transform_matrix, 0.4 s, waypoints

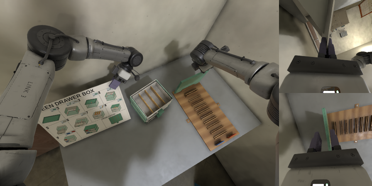R 703 -182 247, 33 -35 -88, -73 -69 0, 28. L 461 234 240, -75 39 -54, -66 -56 50, 3. Base. Head 17 66. Camera 217 18 811, 39 12 -91, 30 -95 0
right matrix: 0.605 -0.726 0.327 0.703 -0.637 -0.688 -0.348 -0.182 0.477 0.002 -0.879 0.247; gripper: 0.028
left matrix: 0.105 -0.657 -0.746 0.461 -0.727 -0.563 0.393 0.234 -0.679 0.501 -0.537 0.240; gripper: 0.003
base: 0.000 0.000 0.000
head: 0.302 1.149

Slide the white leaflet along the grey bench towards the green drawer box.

right matrix: 0.605 -0.726 0.327 0.703 -0.637 -0.688 -0.348 -0.181 0.477 0.002 -0.879 0.247
left matrix: 0.118 -0.648 -0.753 0.470 -0.725 -0.574 0.381 0.232 -0.679 0.501 -0.537 0.240; gripper: 0.000
